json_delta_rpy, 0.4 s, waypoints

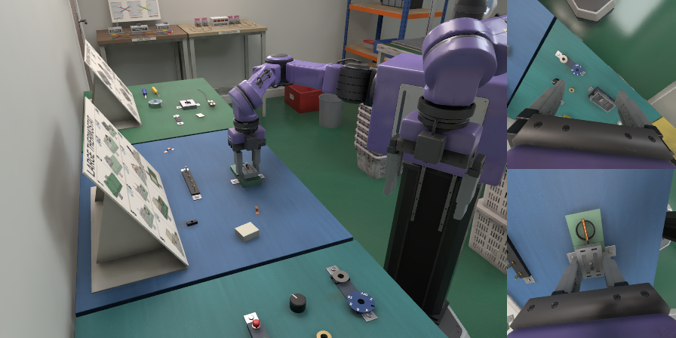R 351 -416 889, 0 0 -100, -87 50 0, 40. L 540 101 1099, 0 0 -100, 0 100 0, 94. Camera 1083 216 1426, -67 -56 -49, -63 77 -2

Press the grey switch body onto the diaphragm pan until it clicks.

{"right": {"position": {"x": 0.3, "y": 0.4, "z": -5.3}, "grip": 0.32}, "left": {"position": {"x": 0.0, "y": -0.1, "z": 0.0}, "rotation": {"roll": 0.0, "pitch": 0.0, "yaw": 0.1}}}
